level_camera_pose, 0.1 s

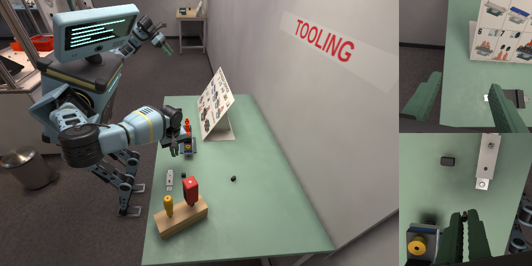R -106 633 577, 0 100 -1, -91 0 -42, 8. L -185 405 1237, 65 76 -6, -9 0 -100, 58. Base. Camera 1590, 1 66 75, 100 -1 0
R474658394500600499409500458008 L454601559565576494491500400058 B500500500

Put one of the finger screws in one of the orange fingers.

R478650404500600499405500468000
